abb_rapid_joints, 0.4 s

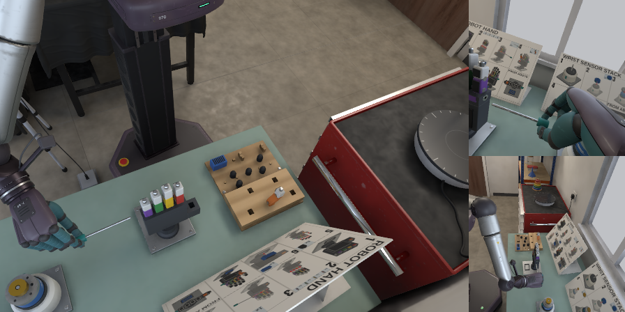R joints 57 76 -10 69 -86 -65 65, 493 -425 141, 40 32 -86, 92 -16 37, 4, tips 16 33 124, 17 58 126, 7 45 63, -10 43 56, -22 42 51. Torso joints 872. Base. Camera 816 -347 839, -39 38 -84, 57 81 11
MoveAbsJ [57.0,75.8,-10.5,68.9,-85.6,-64.9,64.6], vmax, fine, tool0;
g_MoveTo 3.7;
Set_thumb [15.6,32.8,124.3];
Set_index [16.7,58.0,125.7];
Set_middle [6.8,45.0,62.5];
Set_ring [-10.1,43.1,55.6];
Set_little [-22.0,41.6,51.0];
Set_torso [871.6];
Set_base [0.0,0.0,0.0];

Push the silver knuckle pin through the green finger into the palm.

MoveAbsJ [55.9,74.9,-9.7,71.2,-84.1,-63.5,62.9], vmax, fine, tool0;
g_MoveTo 0.0;
Set_thumb [17.2,48.2,119.1];
Set_index [18.8,42.2,119.6];
Set_middle [6.8,45.0,63.2];
Set_ring [-10.2,43.4,55.3];
Set_little [-21.6,41.6,51.0];
Set_base [0.0,0.1,0.0];
